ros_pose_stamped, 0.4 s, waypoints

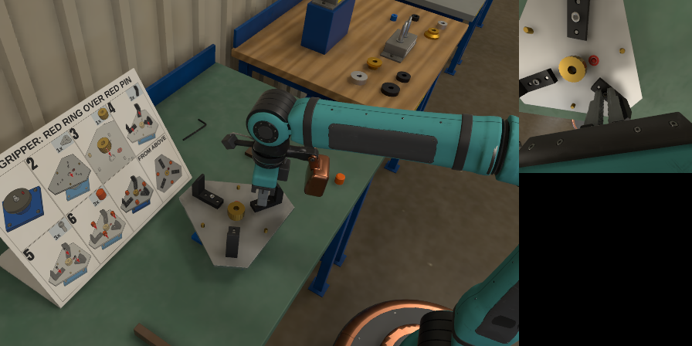R 488 293 96, 0 0 -100, 73 -68 0, 9. Base. Camera 4 715 832, 54 -45 -72, -57 -82 8
pose: {position: {x: 0.4884, y: 0.2929, z: 0.0959}, orientation: {x: 0.916, y: 0.400, z: 0.000, w: 0.001}}
gripper: {position: 0.0088}
base: {forward: 0.0000, left: 0.0000, turn_left: 0.000}

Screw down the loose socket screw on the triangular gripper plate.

pose: {position: {x: 0.4882, y: 0.2929, z: 0.0956}, orientation: {x: 0.916, y: 0.401, z: 0.000, w: 0.000}}
gripper: {position: 0.0238}
base: {forward: -0.0001, left: -0.0002, turn_left: 0.000}
